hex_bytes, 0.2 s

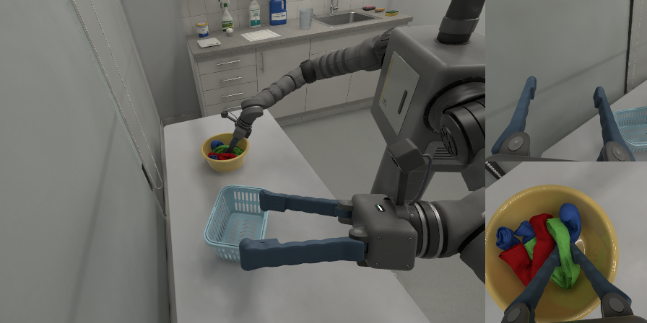R -122 711 944, -48 87 9, 20 0 98, 8. L 0 273 203, -98 7 16, 18 42 89, 124. Camera 1505, -5 64 77, 100 8 0

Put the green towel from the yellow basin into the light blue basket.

8B68016B5800800800EED800800800800800800000
